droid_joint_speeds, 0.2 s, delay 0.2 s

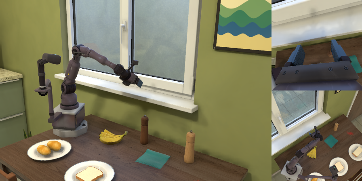R joints 40 24 17 88 51 70 -101, 463 -70 389, 42 69 -59, 85 -52 -1, 76. Camera 680 -1630 802, -13 95 -28, 99 14 2

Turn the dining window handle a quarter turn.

[0.01, -0.53, 0.08, 0.16, 0.19, 0.24, 0.25, 0.28]
